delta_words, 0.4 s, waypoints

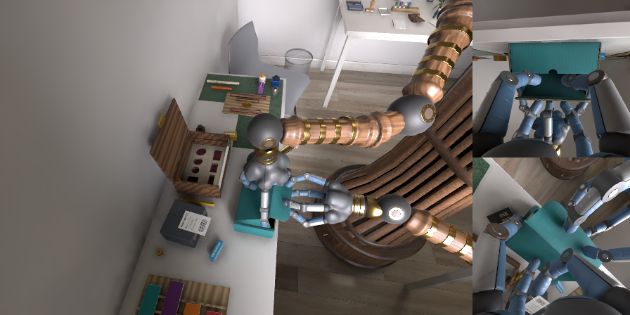R 90 704 367, 12 99 1, -18 3 -98, 183, tips 0 -87 185, -26 0 113, 0 116 176, -47 -2 179. L 160 720 340, -93 27 25, -1 68 -73, 64, tips 0 42 179, 42 0 179, -1 -42 179, -44 -2 179. Base. Camera 831, -2 82 57, 100 2 0

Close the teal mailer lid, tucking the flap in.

R right 1 tipnear 1 tipright 1 close 16t500523501i500500500m500470508r510497498 L left 15 down 20 away 3 tipnear 2 tipright 6 close 1t500500500i500500500m502502500r504504500 B500500500
